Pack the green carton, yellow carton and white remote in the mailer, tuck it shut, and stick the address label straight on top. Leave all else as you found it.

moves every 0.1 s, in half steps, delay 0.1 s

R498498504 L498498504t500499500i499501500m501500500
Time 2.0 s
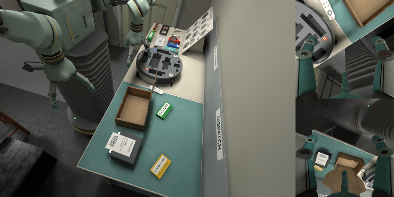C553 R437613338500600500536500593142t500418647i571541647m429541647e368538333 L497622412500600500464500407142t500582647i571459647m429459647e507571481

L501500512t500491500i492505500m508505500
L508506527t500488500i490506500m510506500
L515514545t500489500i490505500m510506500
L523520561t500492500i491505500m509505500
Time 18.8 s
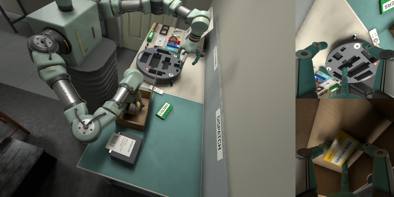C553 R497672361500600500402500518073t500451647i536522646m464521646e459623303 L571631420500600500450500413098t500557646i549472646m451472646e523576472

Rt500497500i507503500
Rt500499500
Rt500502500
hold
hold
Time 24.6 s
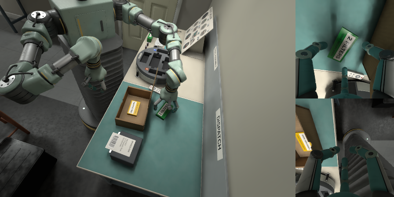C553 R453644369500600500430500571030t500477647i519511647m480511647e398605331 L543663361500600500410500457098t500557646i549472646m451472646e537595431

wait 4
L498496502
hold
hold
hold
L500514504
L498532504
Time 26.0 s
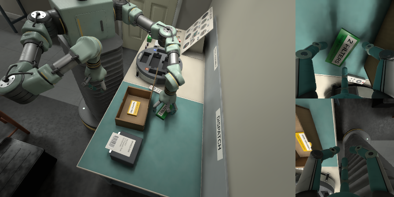C553 R453644369500600500430500571030t500477647i519511647m480511647e398605331 L543670360499600500409499458098t500557646i549472646m451472646e537599430

L500512504
hold
hold
Lt500495500i496502500m504502500
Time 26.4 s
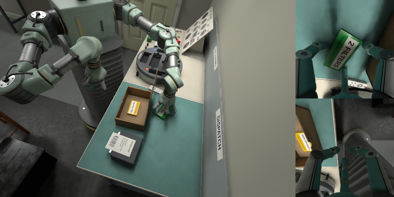C553 R453644369500600500430500571030t500477647i519511647m480511647e398605331 L543673361500600500409500457098t500557646i549472646m451472646e537602430

Lt500487500i489506500m511506500
hold
Lt500490500i490506500m510506500
Lt500499500i498501500m502501500
Lt500497499i494504499m505503499
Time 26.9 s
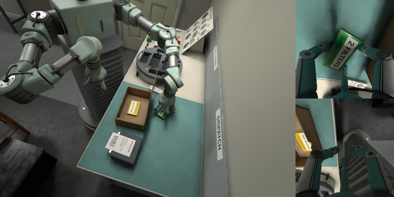C553 R453644369500600500430500571030t500477647i519511647m480511647e398605331 L543673361500600500409500457075t500545647i540477647m460477647e537602430

Lt500494498i490506498m509504498
Lt500492499i488507498m510505498
Lt500490499i486508498m511505499
Lm511505499
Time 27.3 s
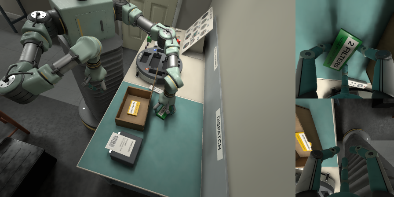C553 R453644369500600500430500571030t500477647i519511647m480511647e398605331 L543673361500600500410500457069t500542646i539477646m464481646e537602430

hold
Lt500494499m510502498
Lm509501498
Lm509500498
L498494502
L498480502
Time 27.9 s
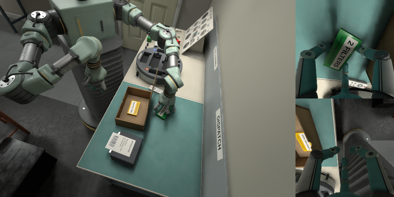C553 R453644369500600500430500571030t500477647i519511647m480511647e398605331 L543673361500600500410500457066t500539646i539477647m466483646e537601430

L500462504
L501438510500498498500
L505420520i486509497m509499498
L510400539500496500500
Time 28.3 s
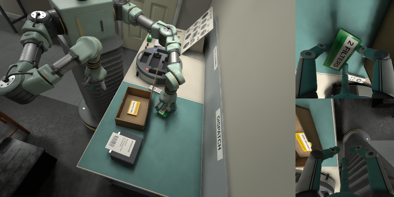C553 R453644369500600500430500571030t500477647i519511647m480511647e398605331 L543666361500600500410500457066t500539646i539477647m466482646e537598431

L517392557500494500500
L518388573500492500500e538438564
L515390579500490500500
L509392583500490502500
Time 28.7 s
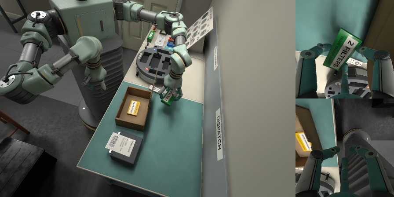C553 R453644369500600500430500571030t500477647i519511647m480511647e398605331 L546647371501600500412500453066t500539646i540477647m467482646e543586440

L501394584500490502500
L485398585502488500500
L469402584502488500500
L443414579502488500500t500495499i486508497m509498499
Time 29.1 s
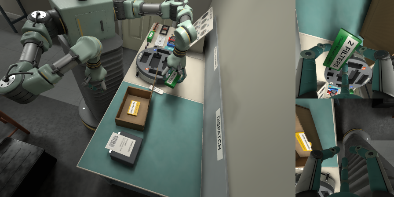C553 R453644369500600500430500571030t500477647i519511647m480511647e398605331 L546628386500600499415500447066t500539646i540477647m467482646e549574456

L420428572502486500500
L393454552502486500500t500494499m507503499
L378476531500486502500
L372504503500488502500
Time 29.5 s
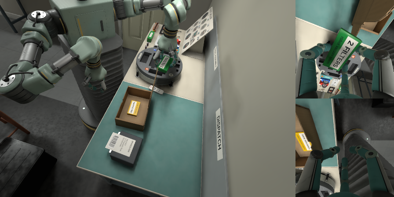C553 R453644369500600500430500571030t500477647i519511647m480511647e398605331 L531616398501600500420500440066t500539646i540477647m467482646e550566465

L377524479500488502500
L388542454502488500500
L404554434502486500500e466544396
L425564418500488502500
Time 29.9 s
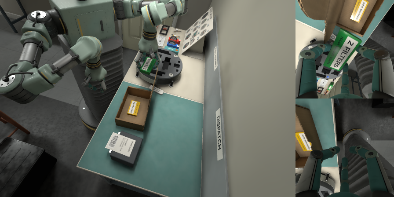C553 R453644369500600500430500571030t500477647i519511647m480511647e398605331 L509621393501600500425501434066t500539646i539477646m466483646e547568455

L441570408498488502500m509501498
L460572402498490500500
L472572400498490500500
L484572403498490500500
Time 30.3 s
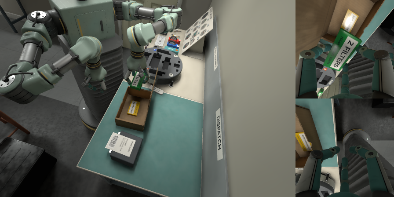C553 R453644369500600500430500571030t500477647i519511647m480511647e399605331 L499634376500600501430500429066t500539646i539477646m466483646e539577436

L489572413498492500500
L495566440
L498556468498498500500
L501534490
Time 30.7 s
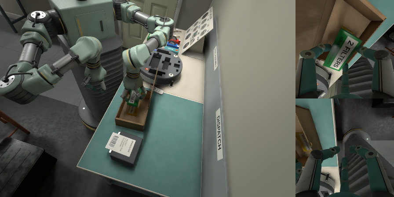C553 R453644369500600500430500571030t500477647i519511647m480511647e399605331 L497648361500600501433500426066t500539646i539477646m467483646e530586424

Li487509498m509500499
hold
L500498504
hold
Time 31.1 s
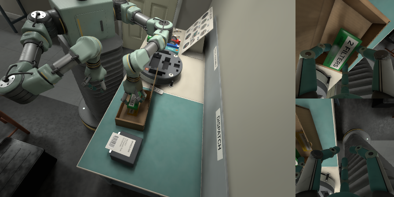C553 R453644369500600500430500571030t500477647i519511647m480511647e399605331 L497651360500600500433500425066t500539646i540477647m467482646e529589423

Li485508497m507503498
hold
L500510504
L502534504
L502556504
